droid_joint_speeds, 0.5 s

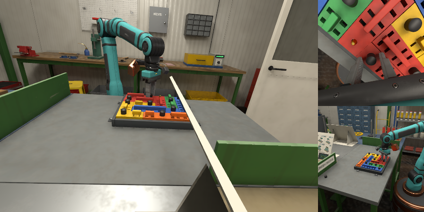R joints -14 -17 121 0 77 156, 459 101 56, 0 0 -100, 62 -79 0, 37. Camera 1130 -166 303, -83 40 -39, 40 91 7

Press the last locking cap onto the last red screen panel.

[-0.03, 0.16, -0.25, 0.01, 0.07, 0.01, 0.70]
